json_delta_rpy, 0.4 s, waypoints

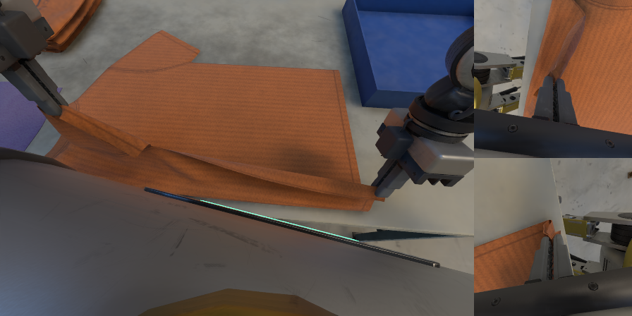R 250 -202 897, -38 -7 -92, -91 -15 39, 4. L 218 323 993, -20 -3 -98, 97 16 -20, 3. Base. Head 14 66. Camera 98 15 1228, 40 10 -91, 25 -97 0

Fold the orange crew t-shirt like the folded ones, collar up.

{"right": {"position": {"x": 10.0, "y": 1.4, "z": -4.7}, "rotation": {"roll": -0.3, "pitch": 3.1, "yaw": 0.0}, "grip": 0.02}, "left": {"position": {"x": 20.2, "y": 3.9, "z": -12.0}, "rotation": {"roll": -0.5, "pitch": 4.1, "yaw": 0.0}, "grip": 0.01}, "base": {"forward": 0.1, "left": 0.0, "turn_left": 0.0}}
